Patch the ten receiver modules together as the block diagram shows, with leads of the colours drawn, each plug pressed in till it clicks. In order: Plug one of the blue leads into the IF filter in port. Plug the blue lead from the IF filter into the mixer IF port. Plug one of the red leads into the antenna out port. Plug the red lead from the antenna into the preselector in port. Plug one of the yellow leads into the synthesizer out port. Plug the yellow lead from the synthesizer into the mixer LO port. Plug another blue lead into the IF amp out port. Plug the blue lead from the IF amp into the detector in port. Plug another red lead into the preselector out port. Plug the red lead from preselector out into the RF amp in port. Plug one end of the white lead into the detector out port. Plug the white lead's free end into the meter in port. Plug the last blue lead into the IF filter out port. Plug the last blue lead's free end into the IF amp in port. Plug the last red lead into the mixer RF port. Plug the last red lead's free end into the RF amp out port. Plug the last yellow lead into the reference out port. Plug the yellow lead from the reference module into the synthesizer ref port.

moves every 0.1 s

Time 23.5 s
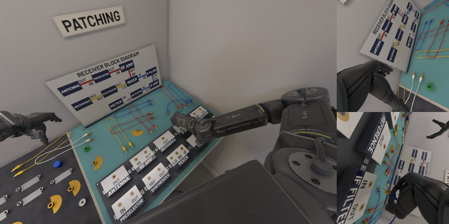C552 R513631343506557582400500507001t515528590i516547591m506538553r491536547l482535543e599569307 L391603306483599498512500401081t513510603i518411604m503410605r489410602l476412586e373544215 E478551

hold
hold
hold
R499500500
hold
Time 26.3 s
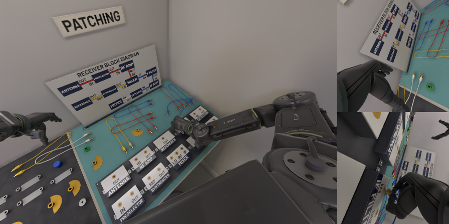C552 R513641344505557582400500506001t514529590i516547591m506538553r491536547l482535543e597574308 L391603306483599498512500401081t513510603i518411604m503410605r489410602l476412586e373544215 E478551

R501500494
R501500492
R501500491
R501500490
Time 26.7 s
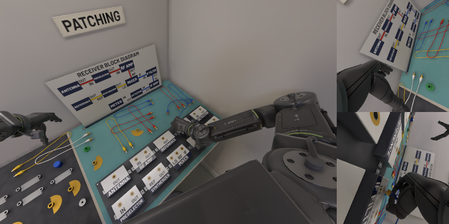C552 R513640342505557582400500506001t514529590i515547591m506538553r491536547l482535543e597574307 L391603306483599498512500401081t513510603i518411604m503410605r489410602l476412586e373544215 E478551

R501501490
R501502490
R502503491
hold
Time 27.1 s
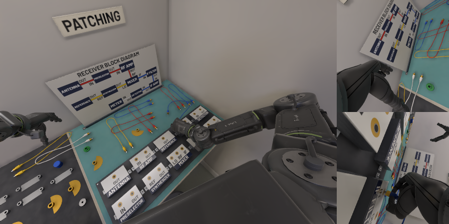C552 R513640340505557582400500506001t514529590i515547591m506538553r491536547l482535543e598574307 L391603306483599498512500401081t513510603i518411604m503410605r489410602l476412586e373544215 E478551

hold
hold
R502502498
hold
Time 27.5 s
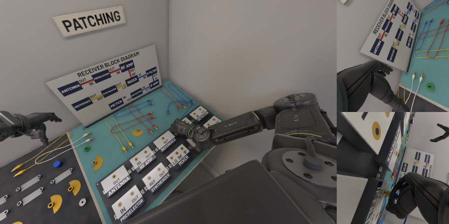C552 R513640339505557582400500506001t514529590i515548591m506538553r491536547l482535543e598574307 L391603306483599498512500401081t513510603i518411604m503410605r489410602l476412586e373544215 E478551

hold
R503503499499500502500t504520489i505480483m500500501r500500501
R504505499500500504500t506528479i508474473
R505506499500500505500i508474472
